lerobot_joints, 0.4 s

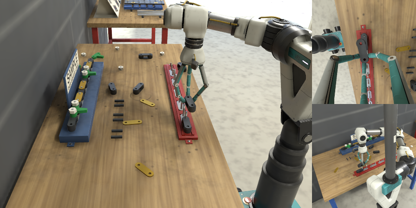R joints 99 41 -77 115 -82 102 -63, 423 -88 113, 0 1 -100, 75 -67 -1, 22, tips 0 -16 199, 16 10 199, -15 9 199. Torso joints 272. Base. Camera 713 795 666, -16 -83 -53, -98 17 3
{"j1.pos": 99.0, "j2.pos": 40.9, "j3.pos": -76.9, "j4.pos": 114.6, "j5.pos": -81.6, "j6.pos": 102.4, "j7.pos": -63.3, "grip.pos": 13, "thumb_x.pos": 0.0, "thumb_y.pos": -16.1, "thumb_z.pos": 198.7, "index_x.pos": 16.0, "index_y.pos": 10.0, "index_z.pos": 199.3, "middle_x.pos": -14.5, "middle_y.pos": 8.8, "middle_z.pos": 198.8, "t1.pos": 272.3, "forward.pos": 0.0, "left.pos": 0.0, "turn_left.pos": 0.0}

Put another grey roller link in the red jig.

{"j1.pos": 98.5, "j2.pos": 53.3, "j3.pos": -76.4, "j4.pos": 117.2, "j5.pos": -81.1, "j6.pos": 103.2, "j7.pos": -66.7, "grip.pos": 4, "thumb_x.pos": 0.0, "thumb_y.pos": 1.7, "thumb_z.pos": 192.8, "index_x.pos": -9.7, "index_y.pos": -4.9, "index_z.pos": 188.3, "middle_x.pos": 9.4, "middle_y.pos": -4.2, "middle_z.pos": 188.9, "t1.pos": 272.1, "forward.pos": 0.0, "left.pos": 0.1, "turn_left.pos": 0.0}
